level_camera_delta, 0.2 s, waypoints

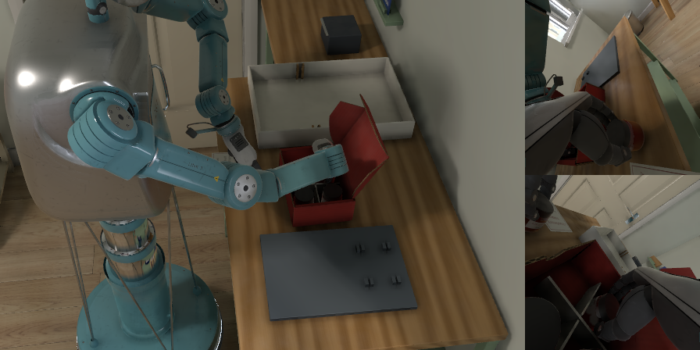R 182 1209 1156, 21 96 21, -15 -19 97, 53, tips 15 12 124, 21 80 126, 4 80 125. L -24 1209 1141, 18 96 22, -61 -7 79, 45, tips 16 -13 124, 21 -74 125, 4 -72 125. Base. Camera 2049, 1 73 68, 100 -1 0

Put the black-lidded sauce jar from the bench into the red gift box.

R500498500500500500501t500501500m500501500 L501483500500501499485t501483498i500512498m500507498 B500500500
